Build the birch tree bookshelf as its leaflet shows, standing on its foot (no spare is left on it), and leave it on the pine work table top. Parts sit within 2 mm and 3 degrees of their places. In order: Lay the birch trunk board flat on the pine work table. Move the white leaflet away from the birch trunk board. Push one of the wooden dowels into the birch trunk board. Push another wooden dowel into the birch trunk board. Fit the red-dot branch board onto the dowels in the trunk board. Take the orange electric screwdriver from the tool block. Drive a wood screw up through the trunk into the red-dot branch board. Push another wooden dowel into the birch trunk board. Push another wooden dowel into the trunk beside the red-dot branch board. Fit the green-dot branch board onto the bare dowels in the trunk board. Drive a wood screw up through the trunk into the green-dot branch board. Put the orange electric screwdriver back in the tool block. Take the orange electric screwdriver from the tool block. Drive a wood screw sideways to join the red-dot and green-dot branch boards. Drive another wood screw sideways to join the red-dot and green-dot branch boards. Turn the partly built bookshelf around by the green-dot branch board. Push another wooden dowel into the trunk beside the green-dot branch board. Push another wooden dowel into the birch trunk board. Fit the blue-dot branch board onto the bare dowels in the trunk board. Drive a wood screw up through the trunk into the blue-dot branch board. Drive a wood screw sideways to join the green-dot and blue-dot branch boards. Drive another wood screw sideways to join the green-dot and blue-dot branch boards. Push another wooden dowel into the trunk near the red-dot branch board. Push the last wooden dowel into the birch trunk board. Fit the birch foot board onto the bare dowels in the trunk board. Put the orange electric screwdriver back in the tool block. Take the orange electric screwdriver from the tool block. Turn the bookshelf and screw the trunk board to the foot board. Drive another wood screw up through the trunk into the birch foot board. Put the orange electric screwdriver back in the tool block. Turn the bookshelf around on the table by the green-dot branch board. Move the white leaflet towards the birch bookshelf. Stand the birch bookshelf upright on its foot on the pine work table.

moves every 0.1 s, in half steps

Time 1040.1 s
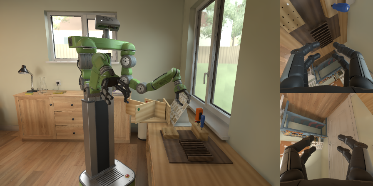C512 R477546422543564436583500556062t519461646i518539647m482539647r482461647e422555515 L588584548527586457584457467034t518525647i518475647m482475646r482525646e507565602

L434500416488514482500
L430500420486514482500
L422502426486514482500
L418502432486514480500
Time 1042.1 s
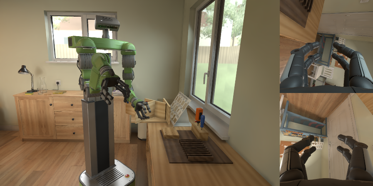C512 R477546422543564436583500556062t519461646i518539647m482539647r482461647e422554515 L513596512550534420518406471034t518525647i518475647m482475646r482525647e472583639

hold
hold
hold
L502500504
L504502504
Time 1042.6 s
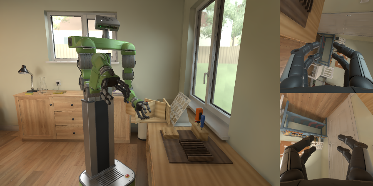C512 R477546422543564436583500556062t519461646i518539647m482539647r482461647e422554515 L513596513550534420518406471034t518525647i518475647m482475646r482525647e472583639

L502502504
hold
hold
hold
B497500504
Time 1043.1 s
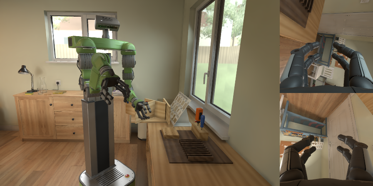C512 R477546422543564436583500556062t519461646i518539647m482539647r482461647e422554515 L514596513550534420518406471034t518525647i518475647m482475646r482525647e472583639

B493501512
B487502523
B482503532
B477504541
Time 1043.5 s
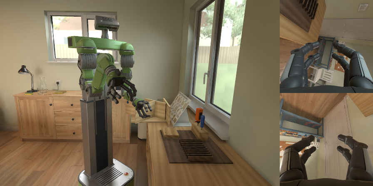C512 R486546431547564440579500562062t519461646i518539647m482539647r482461647e424555519 L516596524556534424520406472034t518525647i518475647m482475646r482525647e466583646

B472504550
B468504558
B464505564
B461505570
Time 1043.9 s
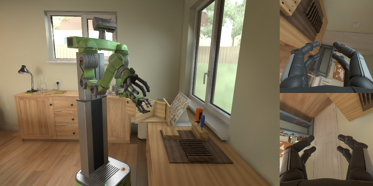C512 R505546455557564449567500574062t519461646i518539647m482539647r482461647e428554529 L518596552568534435525406476034t518525647i518475647m482475646r482525647e449583662

B457505576
B455505580
B454506582
B454505583
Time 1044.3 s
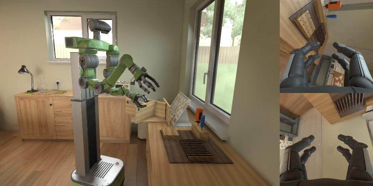C512 R520546487566564461550500586062t519461646i518539647m482539647r482461647e430554546 L514596584580534450529406482034t518525647i518475647m482475646r482525647e421583679

B453505583
B453505583
B455505581
B457505577
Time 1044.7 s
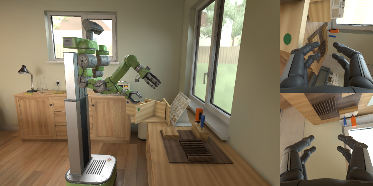C512 R531545532574564481525500597062t519461646i518539647m482539647r482461647e429554563 L498596624590534474533406491034t518525647i518475647m482475646r482525647e387583690

B460505572
B463505567
B466505561
B470504553
